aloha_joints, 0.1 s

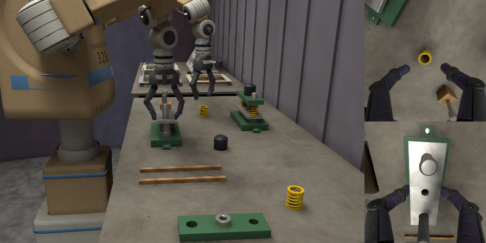R joints 118 -14 -109 104 -60 19 -150, 274 2 70, 1 -2 -100, 100 -2 1, 47, tips 0 -32 145, 0 31 146. L joints 119 19 -127 94 -61 24 -158, 430 214 86, 0 0 -100, -77 -64 0, 56, tips 0 36 146, 0 -36 146. Torso joints 483. Base. Camera 214 -995 360, 11 95 -30, 99 -11 0
[2.079, 0.327, -2.209, 1.641, -1.068, 0.415, -2.749, 0.44, 0.000, 0.036, 0.146, 0.000, -0.036, 0.146, 2.060, -0.247, -1.905, 1.811, -1.046, 0.332, -2.622, 0.37, 0.000, -0.032, 0.145, 0.000, 0.031, 0.146, 0.483, 0.000, 0.000, 0.000]

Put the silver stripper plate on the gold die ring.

[2.079, 0.327, -2.209, 1.641, -1.068, 0.415, -2.749, 0.44, 0.000, 0.036, 0.146, 0.000, -0.036, 0.146, 2.046, -0.253, -1.917, 1.807, -1.039, 0.316, -2.623, 0.25, 0.000, -0.001, 0.134, 0.000, -0.013, 0.126, 0.483, 0.000, 0.000, 0.000]
